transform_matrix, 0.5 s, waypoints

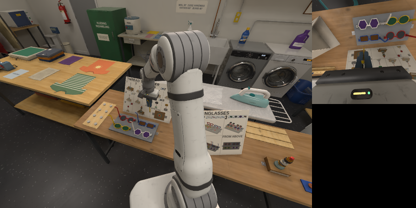R 556 47 1091, 0 0 -100, 55 84 0, 3. Base. Head -13 44. Camera 4 132 1637, 70 -16 -69, -22 -97 0
matrix: -0.838 0.545 0.003 0.556 0.545 0.838 -0.004 0.047 -0.005 -0.002 -1.000 1.091; gripper: 0.003
base: 0.000 0.000 0.000
head: -0.226 0.767

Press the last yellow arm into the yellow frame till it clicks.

matrix: -0.843 0.537 -0.005 0.564 0.537 0.843 -0.002 0.171 0.003 -0.005 -1.000 1.101; gripper: 0.000
